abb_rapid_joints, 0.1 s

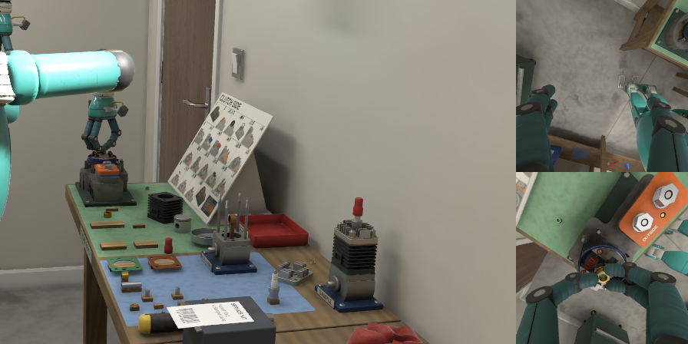R joints 100 13 -76 65 92 -87 -129, 465 106 111, 1 0 -100, -94 -35 -1, 8, tips 0 -13 129, 12 11 131, -12 12 131. L joints 20 124 1 111 -53 91 -66, 309 407 303, 0 0 -100, 0 -100 0, 126, tips 0 75 145, 12 -74 147, -12 -74 147. Torso joints 486. Base. Camera -516 -1712 544, 63 75 -22, 77 -63 6
T_ROB_R: MoveAbsJ [100.2,12.9,-76.5,64.7,92.4,-87.3,-128.5], vmax, fine, tool0;
T_ROB_R: g_MoveTo 7.6;
T_ROB_R: Set_thumb [0.0,-13.1,129.1];
T_ROB_R: Set_index [11.5,10.8,130.9];
T_ROB_R: Set_middle [-11.5,12.3,130.8];
T_ROB_L: MoveAbsJ [20.0,124.2,1.5,111.4,-53.2,90.6,-65.7], vmax, fine, tool0;
T_ROB_L: g_MoveTo 126.1;
T_ROB_L: Set_thumb [0.0,75.1,145.4];
T_ROB_L: Set_index [11.5,-74.1,146.5];
T_ROB_L: Set_middle [-11.5,-74.1,146.5];
Set_torso [486.2];
Set_base [0.0,0.0,0.0];

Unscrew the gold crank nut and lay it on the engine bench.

T_ROB_R: MoveAbsJ [100.5,12.7,-76.9,64.5,92.5,-87.0,-145.9], vmax, fine, tool0;
T_ROB_R: g_MoveTo 0.0;
T_ROB_R: Set_thumb [0.0,-2.2,121.9];
T_ROB_R: Set_index [11.5,-0.2,123.8];
T_ROB_R: Set_middle [-11.5,0.3,123.7];
T_ROB_L: MoveAbsJ [18.9,124.4,2.0,111.3,-53.2,90.3,-65.9], vmax, fine, tool0;
Set_base [-0.2,0.0,0.0];
